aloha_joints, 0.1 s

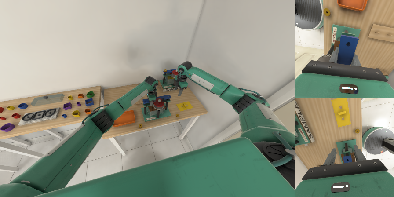R joints 55 52 -55 90 -112 96 119, 622 -387 1032, 0 0 -100, -100 -2 0, 58. L joints 58 -12 -66 54 -134 94 149, 617 -160 961, 0 1 -100, 100 1 0, 36. Torso joints 798. Base. Camera 134 -22 1586, 64 -16 -75, -24 -97 0
[1.018, -0.216, -1.148, 0.944, -2.332, 1.641, 2.598, 0.32, 0.953, 0.901, -0.958, 1.565, -1.947, 1.668, 2.076, 0.53, 0.798, 0.000, 0.000, 0.000]

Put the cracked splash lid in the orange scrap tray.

[1.031, -0.212, -1.122, 0.976, -2.327, 1.678, 2.606, 0.23, 0.952, 0.901, -0.958, 1.565, -1.947, 1.667, 2.077, 0.53, 0.798, 0.000, 0.000, 0.000]
